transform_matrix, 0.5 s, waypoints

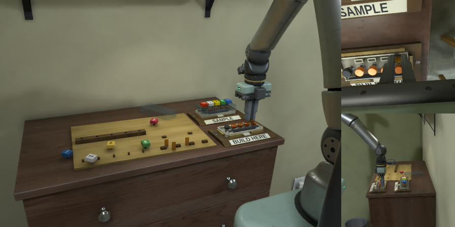R 463 -71 47, 0 0 -100, 2 -100 0, 11. Base. Camera -296 517 433, 86 -33 -38, -35 -94 2
matrix: 1.000 0.015 -0.002 0.463 0.015 -1.000 -0.004 -0.071 -0.002 0.004 -1.000 0.047; gripper: 0.011
base: 0.000 0.000 0.000

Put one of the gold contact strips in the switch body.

matrix: 1.000 0.015 -0.003 0.463 0.015 -1.000 -0.004 -0.071 -0.003 0.004 -1.000 0.047; gripper: 0.026
